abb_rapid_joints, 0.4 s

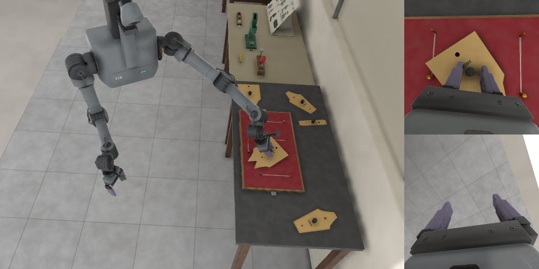R joints 0 -5 2 103 28 -97 107, 446 -241 733, 12 15 -98, 68 -74 -3, 94. L joints 55 39 -35 48 -58 -67 -70, 647 560 858, 19 51 -84, 81 -56 -16, 42. Torso joints 386. Base. Camera 1439 -314 2315, -55 31 -77, 43 90 5
T_ROB_R: MoveAbsJ [0.2,-5.3,2.3,103.2,28.3,-97.4,107.2], vmax, fine, tool0;
T_ROB_R: g_MoveTo 94.0;
T_ROB_L: MoveAbsJ [54.7,38.6,-34.7,47.7,-58.1,-67.4,-69.9], vmax, fine, tool0;
T_ROB_L: g_MoveTo 41.5;
Set_torso [386.5];
Set_base [0.0,0.0,0.0];

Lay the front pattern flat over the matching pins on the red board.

T_ROB_L: g_MoveTo 0.0;
Set_base [-0.1,0.0,0.0];
